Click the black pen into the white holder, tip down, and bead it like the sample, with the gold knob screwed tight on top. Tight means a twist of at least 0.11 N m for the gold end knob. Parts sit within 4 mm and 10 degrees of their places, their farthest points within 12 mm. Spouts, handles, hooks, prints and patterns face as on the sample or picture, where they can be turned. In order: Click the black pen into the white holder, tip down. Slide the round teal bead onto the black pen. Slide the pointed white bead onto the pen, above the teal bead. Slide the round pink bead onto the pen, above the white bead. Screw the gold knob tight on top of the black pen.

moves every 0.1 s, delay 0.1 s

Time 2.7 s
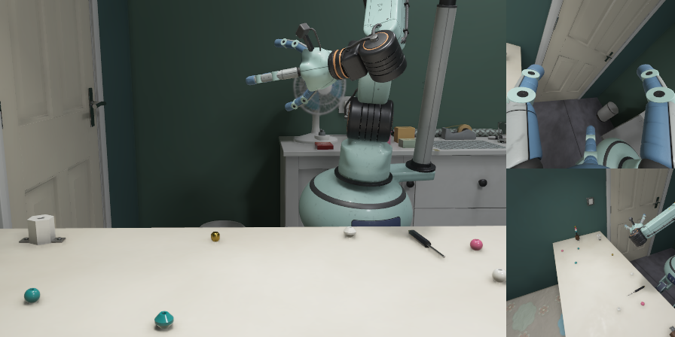C511 R512505532422516561561494579142t500418647i571541647m429541647e580451566

hold
B500499500
B499497500
B498493500
B497490500
B497486500
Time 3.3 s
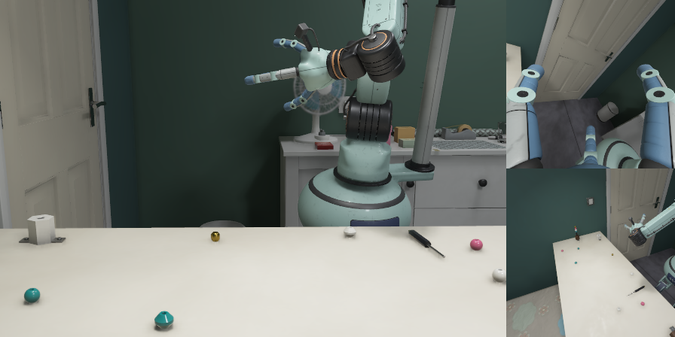C511 R511505532422516561561494579142t500418647i571541647m429541647e578451566

B496483500
B495480500
B494478500
B494475501
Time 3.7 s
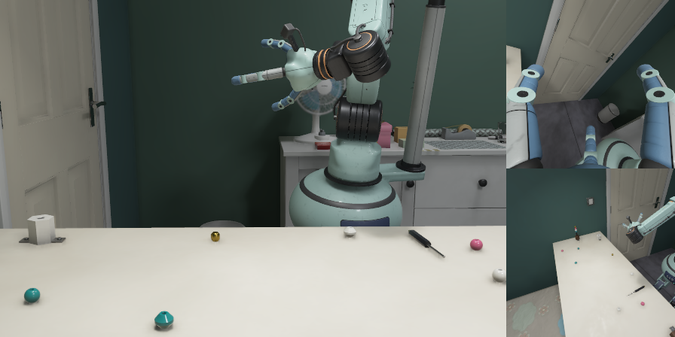C511 R502505533422516561561494579142t500418647i571541647m429541647e568451566

B493472501
B492470500
B492468500
B492466500
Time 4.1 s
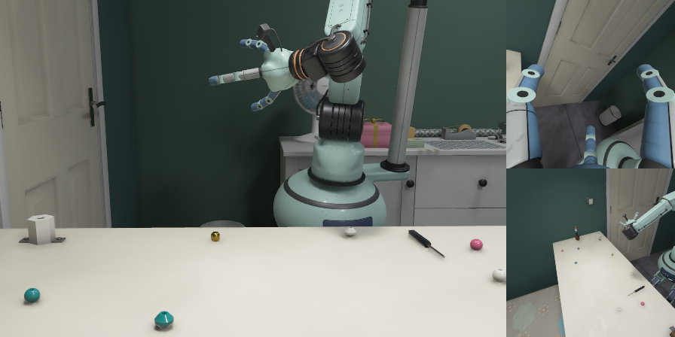C511 R491505533422516561561494579142t500418647i571541647m429541647e559451567

B491465500
B491464500
B490462501
B490462501
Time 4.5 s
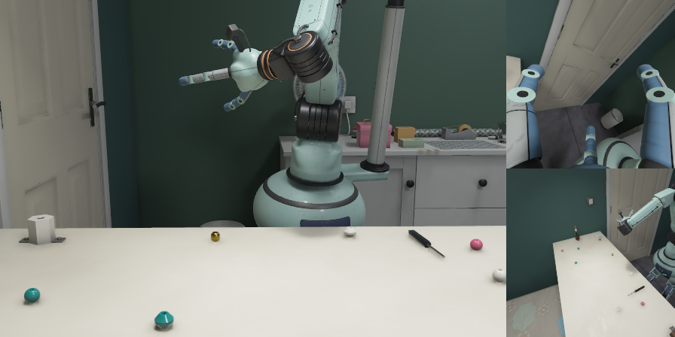C511 R475505534422516561561494579142t500418647i571541647m429541647e543451567

B490461500
B490461500
B491462500
B491462500
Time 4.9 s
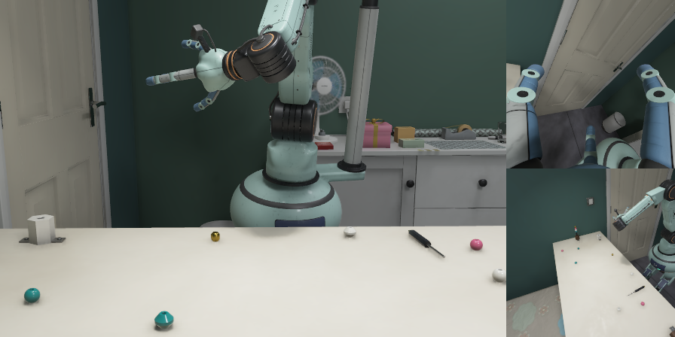C511 R455505535422516561560494579142t500418647i571541647m429541647e521451568

B491462501
B491464501
B491465500
B491467500
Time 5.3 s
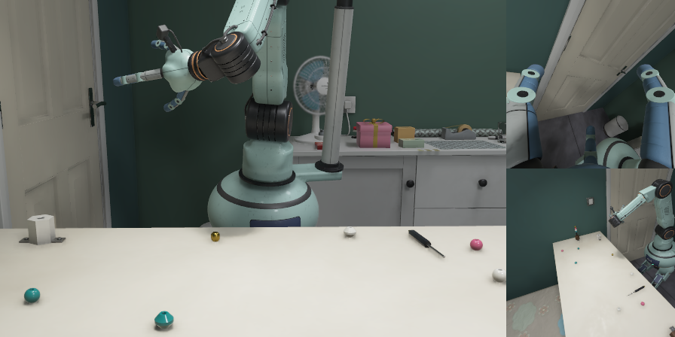C511 R441505535422516560560494580142t500418647i571541647m429541647e509451569

B492469500
B493471500
B493473500
B494476501
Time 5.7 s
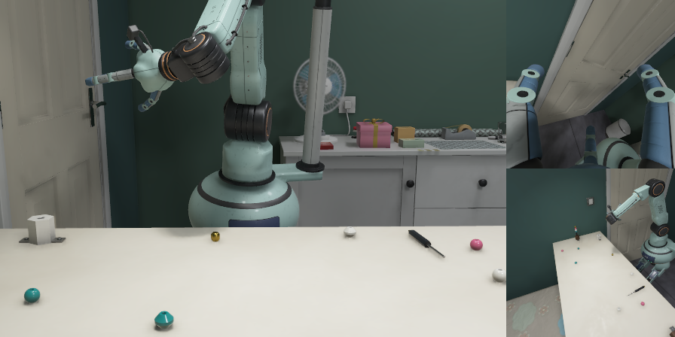C511 R426505536422516560560494580142t500418647i571541647m429541647e494451569

B495479501
B495482500
B496485500
B497488500
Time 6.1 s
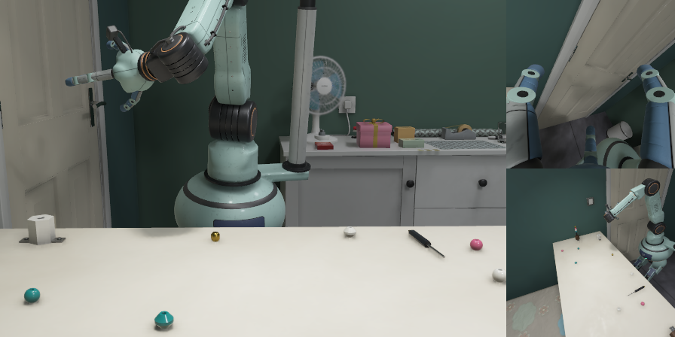C511 R416505536422516560560494580142t500418647i571541647m429541647e483451570

B498491500
B499495500
hold
hold
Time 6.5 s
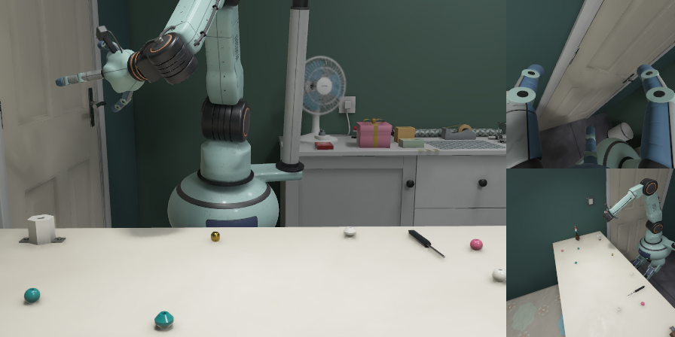C511 R412505536422516560560494580142t500418647i571541647m429541647e480451570

R507502499501498500500t500505500i495497500m505497500
R513505497500495499500t500512500i490494500m510494500
R525509494496492500500i490494500m510494500
R536512492491490501500t500510499i491495499m509495499
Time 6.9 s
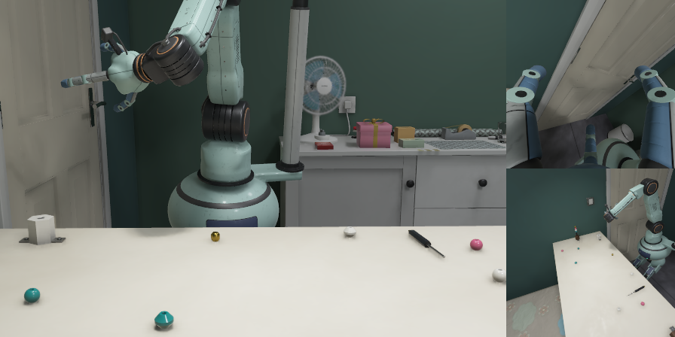C511 R415506535420516558557493582136t500423647i566538647m434538647e481451571

R544515491480491502500t500506500i491495500m509495500
R548516490468494503500t500505500i490495500m510495500
R548516490462497501500t500505500i490494500m510494500
R547516490460500499500t500507500i490494500m510494500
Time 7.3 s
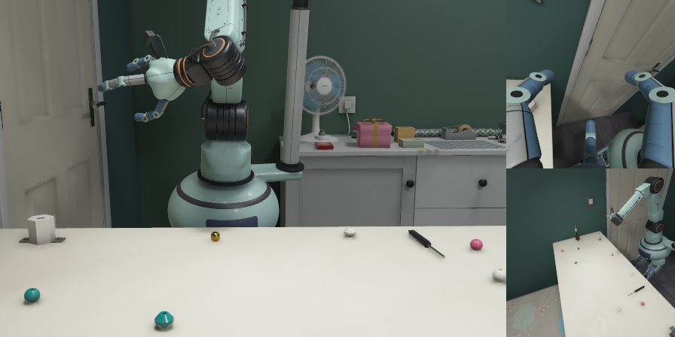C511 R433512530412526540546521587111t500434647i554531647m446531647e486448577

R547516489459504497500t500508500i490494500m510494500
R548517489459507496500t500508500i490494500m510494500
R548517489460510494500t500508500i490494500m510494500
R548518488461512492500t500508500i490494500m510494500
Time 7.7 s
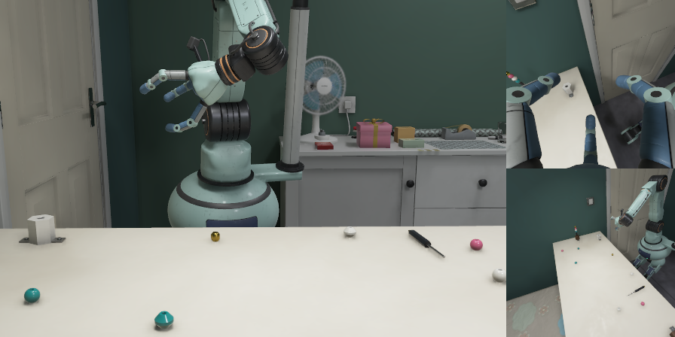C511 R454520525414546521549565558088t500443647i543525647m457525647e487446583

R550518487461516490500t500509500i489494500m511494500
R550518487463520489500t500510500i489494500m511494500
R549518488465523488500t500512500i489494500m511494500
R550518487466525487500t500512500i495497500m505497500
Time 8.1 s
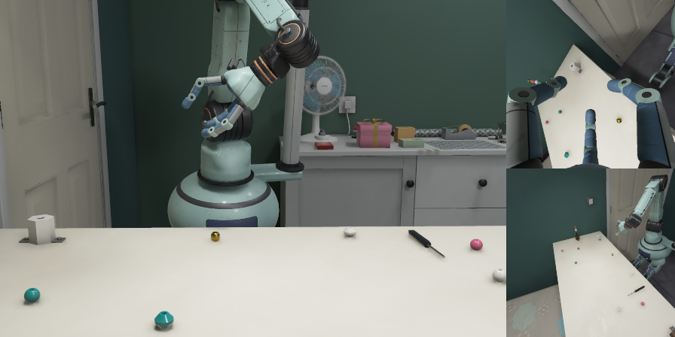C511 R476528519423564507564577502062t500453647i531518647m469518647e489447582

R550518487469527487500t500512500i496497500m504497500
R550518487471530486500t500512500
R549519487473532486500t500507498i488493496m512493496
R548519487475533486500t500504500i499500500m501500500
